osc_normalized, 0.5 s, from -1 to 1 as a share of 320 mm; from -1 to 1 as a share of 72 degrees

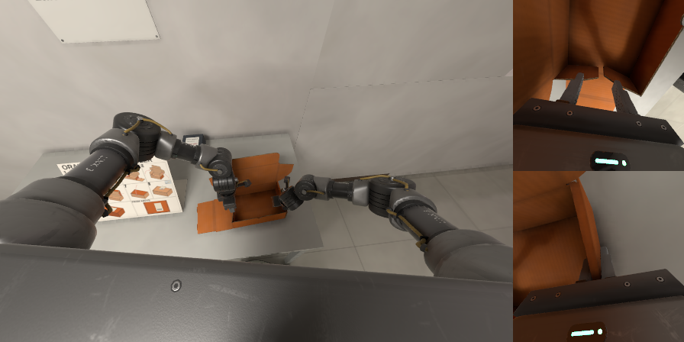R 481 -89 825, 37 10 -92, 26 -97 0, 9. L 420 139 886, 1 0 -100, -97 -25 -1, 53. Base. Head 4 56. Camera 116 4 1614, 56 4 -83, 7 -100 0

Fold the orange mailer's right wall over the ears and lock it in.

[0.001, 0.000, -0.039, 0.000, 0.000, 0.000, 0.87, 0.000, 0.000, 0.000, 0.000, 0.000, 0.000, 0.02, 0.000, 0.000, -0.001, 0.000, 0.000]
